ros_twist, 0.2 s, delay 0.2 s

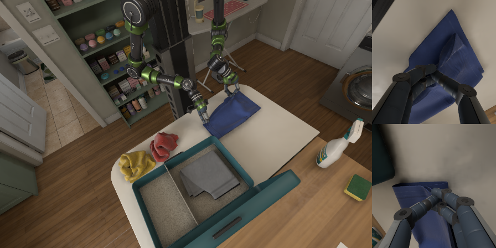R 380 -151 44, 37 0 -93, -91 18 -36, 0, tips 0 2 143, 12 4 147, -12 -6 143. L 343 101 63, 24 0 -97, 76 63 18, 0, tips 0 3 145, 12 -5 146, -12 -3 147. Base. Camera 872 -537 895, -53 27 -81, 60 79 -13

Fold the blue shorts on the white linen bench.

right_twist: {linear: {x: -0.024, y: -0.003, z: -0.019}, angular: {x: 0.00, y: -0.03, z: 0.00}}
right_gripper: {position: 0.000}
right_thumb: {thumb_x: 0.000, thumb_y: 0.000, thumb_z: 0.000}
right_index: {index_x: 0.000, index_y: 0.000, index_z: 0.000}
right_middle: {middle_x: 0.000, middle_y: 0.000, middle_z: 0.000}
left_twist: {linear: {x: -0.046, y: 0.000, z: -0.040}, angular: {x: 0.01, y: -0.08, z: 0.04}}
left_gripper: {position: 0.000}
left_thumb: {thumb_x: 0.000, thumb_y: 0.000, thumb_z: 0.000}
left_index: {index_x: 0.000, index_y: 0.000, index_z: 0.000}
left_middle: {middle_x: 0.000, middle_y: 0.000, middle_z: 0.000}
cmd_vel: {linear: {x: 0.000, y: 0.000}, angular: {z: 0.00}}
